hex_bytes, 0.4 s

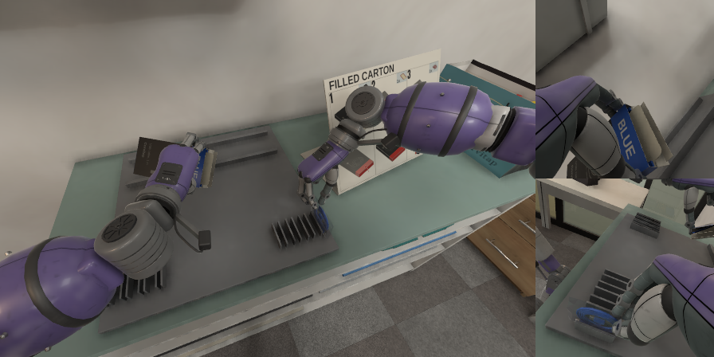R 115 415 286, 8 96 -26, -96 0 -29, 4, tips 15 36 124, 24 54 125, 7 55 125, -10 40 59. L -160 342 327, -11 72 69, -17 67 -73, 84, tips 15 1 125, 23 -98 126, 7 -98 126, -10 -44 56. Base. Head -19 49. Camera 489, 0 76 65, 100 0 0

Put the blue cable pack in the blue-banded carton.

831801753800800800FFF8017EA8038008008008008008008008137DD8008008008008008004D780978B7F48058418037F18387F7800800800800800800800800
